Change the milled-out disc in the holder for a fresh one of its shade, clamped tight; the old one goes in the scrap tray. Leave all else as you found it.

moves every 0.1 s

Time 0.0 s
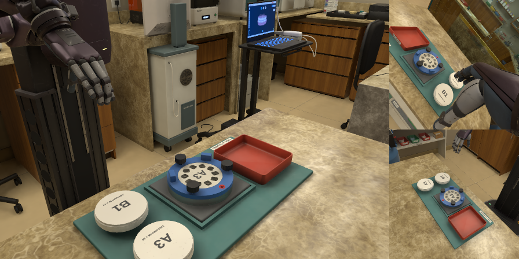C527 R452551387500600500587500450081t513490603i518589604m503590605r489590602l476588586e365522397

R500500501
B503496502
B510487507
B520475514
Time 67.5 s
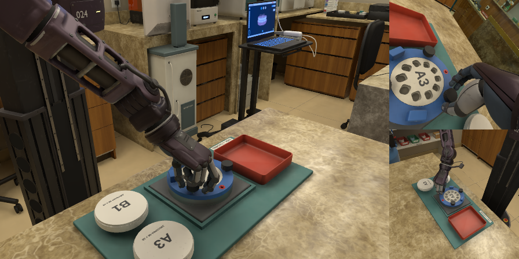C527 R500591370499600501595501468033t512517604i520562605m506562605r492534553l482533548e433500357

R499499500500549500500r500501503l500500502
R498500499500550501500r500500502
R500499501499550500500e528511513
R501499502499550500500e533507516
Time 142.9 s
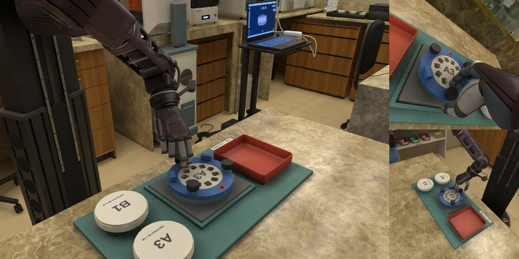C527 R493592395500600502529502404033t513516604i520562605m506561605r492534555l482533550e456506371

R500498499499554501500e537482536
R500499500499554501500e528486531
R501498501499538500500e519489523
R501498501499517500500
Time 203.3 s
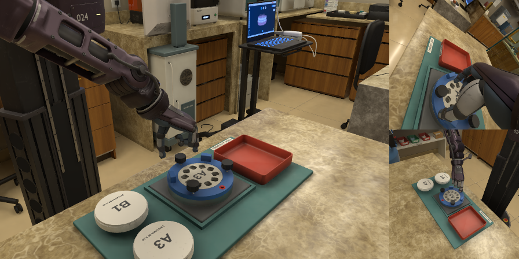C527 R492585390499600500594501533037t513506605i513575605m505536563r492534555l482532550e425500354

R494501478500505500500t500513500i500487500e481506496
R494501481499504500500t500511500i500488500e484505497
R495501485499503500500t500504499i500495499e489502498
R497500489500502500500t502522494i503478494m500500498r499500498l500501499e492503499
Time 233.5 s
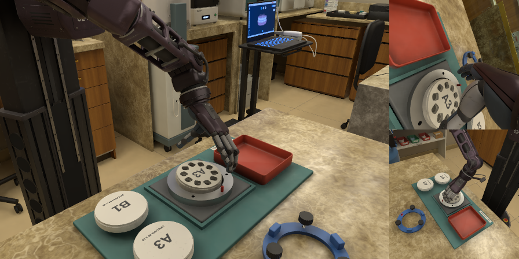C527 R506588388475595481588515456081t513477596i518600598m504600599r490601596l476597578e456503371

R494501497510485494500t500509504i500495502m500497501e469508477
R495501497510485493500t500499499i500500501m500501500e465512477
R495501496510486493500t500499500i500501500m500501500e466511480
R495501497510486493500t500498500e470506484
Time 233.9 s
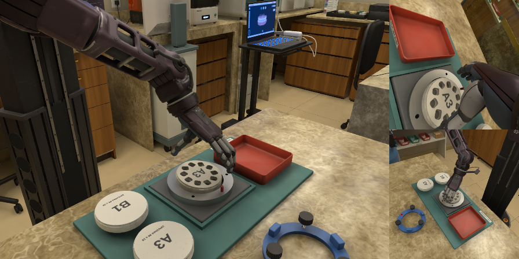C527 R504589386487599492597511478081t513478597i518599598m504600599r490600596l476597578e443506362

R496500497509487494500e475503488
R496500497508488494500e480500491
R497501498507490495500e483501493
R498501498506492496500
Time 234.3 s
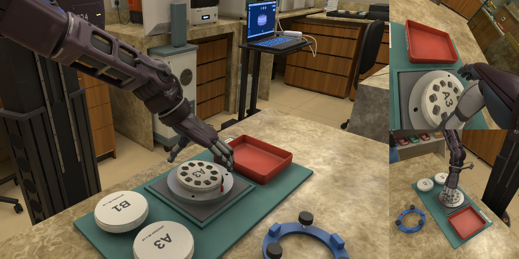C527 R503590385495600501600505495081t513479598i518600598m504600599r490600596l476597578e434507358

R498500499505494497500
R498500500503496498500
R499499500501498499500
hold
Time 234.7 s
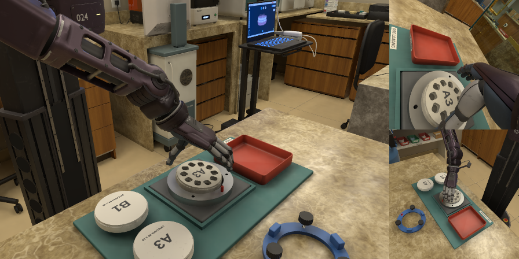C527 R503590385498600505600502500081t513479598i518600598m504600599r490600596l476597578e432507357

R500500501
hold
hold
hold
R499506501
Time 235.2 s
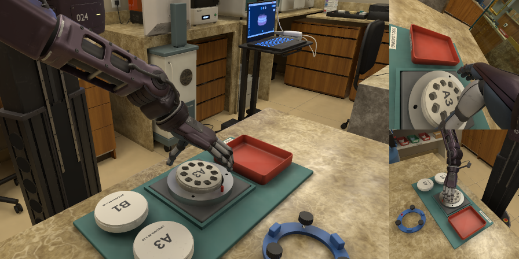C527 R503590385498600505600502500081t513479598i518600598m504600599r490600596l476597578e432507357

R499513501
R500516502
R500513502
R500508502
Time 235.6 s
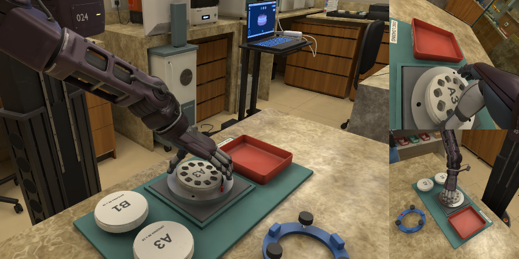C527 R503596385498600505600502500081t513479598i518600598m504600599r490600596l476597578e433511358

hold
hold
hold
Rt500506503i500494504m500495504r500496503l500495504
hold
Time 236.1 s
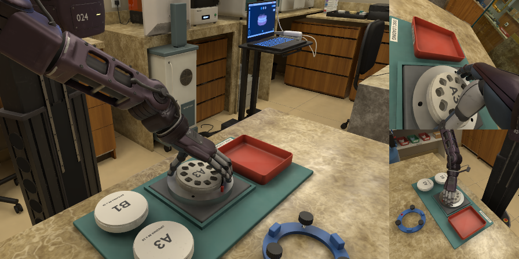C527 R503596385498600505600502500081t513482599i518597600m504599601r490599597l476595581e433512358

Ri500493504m500494503r500496503l500495504
R499500501t500502501i500492504m500492504r500495503l500496503
Rt500496497i500493503m500492503r500495503l500496503
Ri500498501m500492503r500494503l501494504
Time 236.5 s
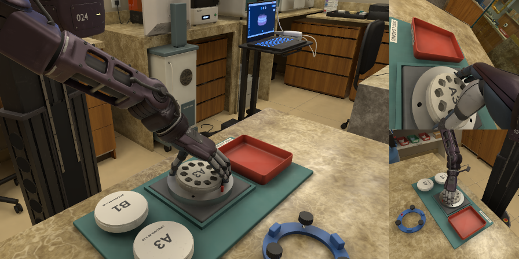C527 R503596385498600505600501500081t513482599i518591604m504596604r490593601l476590585e433512358

Rt500496498m500491502r500494502
Rt500498499r500494501l500496502
Rr500495500l500497502
Rr500495500
Rr500501500l500501500
Rl500498501
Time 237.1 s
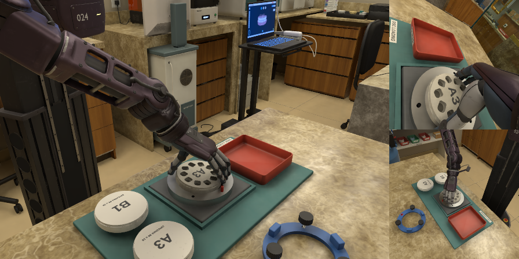C527 R503596385499600505600501500081t513479598i518591604m504593604r490588602l477584588e432512358

R498502501t500502501i500497501m500498500r500499500l500501500
Rt500506503i500495502m500497501r500499500
hold
Rr500498501
hold
hold
Rr500499500
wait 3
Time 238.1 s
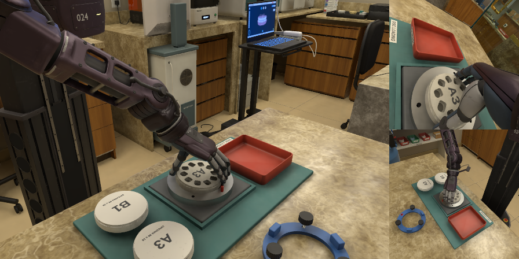C527 R503596385499600505600501500081t513483600i518590604m504592604r490587602l476585587e432512358

R499501501500500504500
R499501501500500506500
R499500501500500508500e513491504
R499500501500500509500
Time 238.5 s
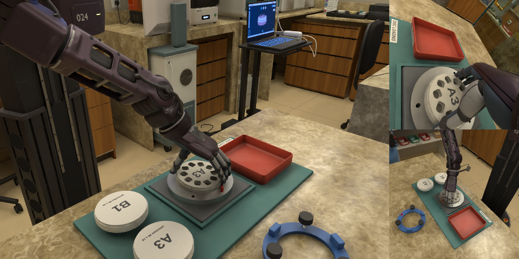C527 R503595385493600505600507500081t513484600i518590604m504592604r490587602l476585587e435509358

R495501501500500507500t500502500r500499500e506495502
R491502501500500505500e495501498
R487502501
R484503500
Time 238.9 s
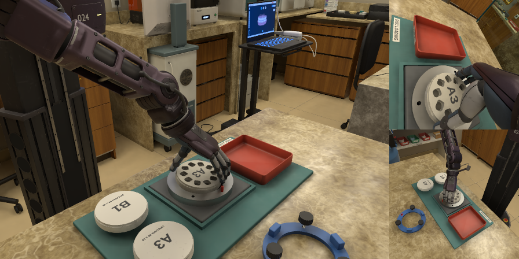C527 R502594385488599505599512501081t513486600i518593603m504595604r489589601l476585587e435508358

R483503501500500501500
R481503500500500500500
R481503500500501498500r500502500
R484504500500501496500
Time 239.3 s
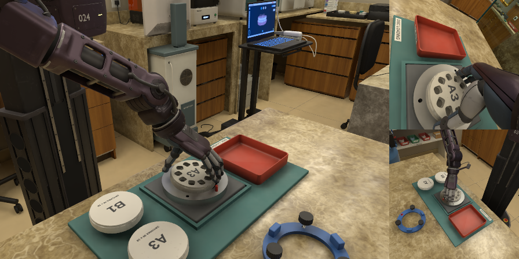C527 R498595385490599505600510501081t513486600i519595602m504597603r489592601l476585587e430509356

R489504500500501494500r500501500
R492504501500501494500r500499500
Rr500498501
R493502500500500499500
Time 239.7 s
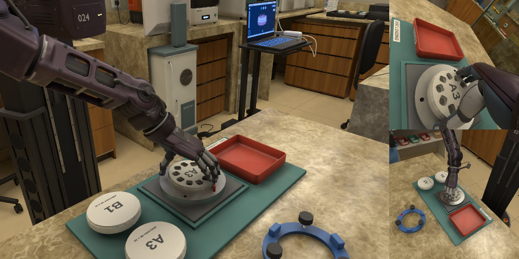C527 R497595385499600505600501501081t513486600i519596601m504598603r489594600l476585587e425513355

Rr500499500
Rr500498501
hold
Rr500498501
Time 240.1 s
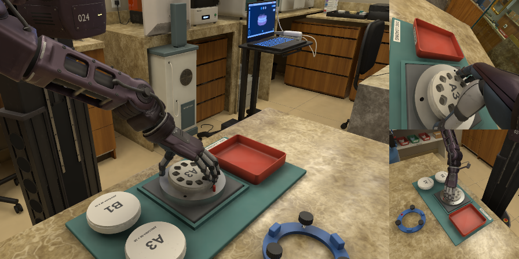C527 R497595385499600505600501501081t513486600i519596601m504598603r489594601l476585587e424513355

R498499501500500500500r500497501
hold
hold
hold
